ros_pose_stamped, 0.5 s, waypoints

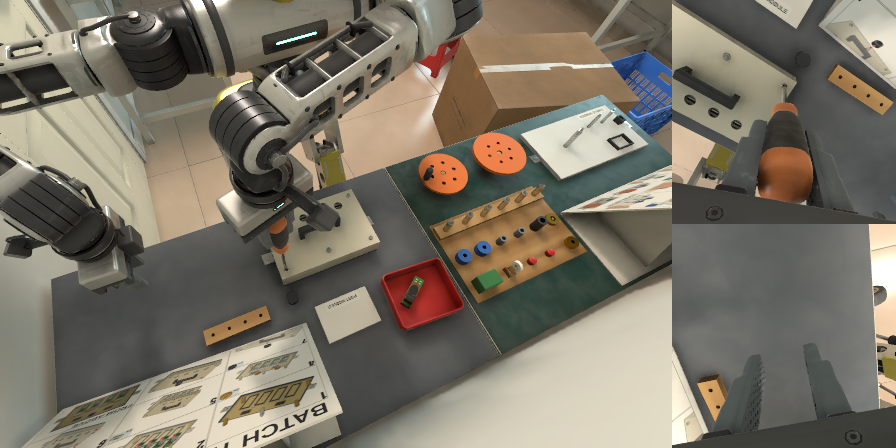R 291 -391 912, 0 0 -100, -100 8 0, 32. L 375 -165 1004, -1 0 -100, 24 -97 0, 29. Base. Camera 607 -212 1451, -40 26 -88, 48 88 5
right_pose: {position: {x: 0.2908, y: -0.3911, z: 0.9118}, orientation: {x: 0.677, y: -0.736, z: 0.001, w: 0.001}}
right_gripper: {position: 0.0324}
left_pose: {position: {x: 0.3754, y: -0.1647, z: 1.0044}, orientation: {x: -0.993, y: -0.122, z: 0.003, w: 0.001}}
left_gripper: {position: 0.0288}
base: {forward: 0.0000, left: 0.0000, turn_left: 0.000}

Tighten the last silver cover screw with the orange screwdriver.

right_pose: {position: {x: 0.2905, y: -0.3911, z: 0.9121}, orientation: {x: 0.675, y: -0.737, z: 0.001, w: 0.001}}
left_pose: {position: {x: 0.3764, y: -0.1630, z: 1.0004}, orientation: {x: -0.888, y: 0.459, z: 0.002, w: 0.003}}
left_gripper: {position: 0.0013}
base: {forward: -0.0001, left: 0.0001, turn_left: 0.000}
